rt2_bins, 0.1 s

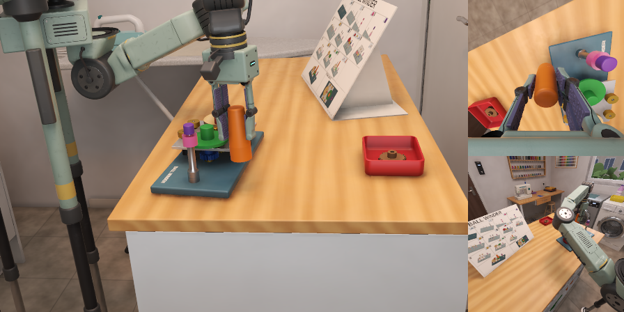R 465 -513 123, 4 -3 -100, -74 67 -5, 36. Base. Camera 253 -1428 473, 20 90 -40, 97 -24 -6

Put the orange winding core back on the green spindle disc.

0 123 142 139 127 126 128 199 128 128 128
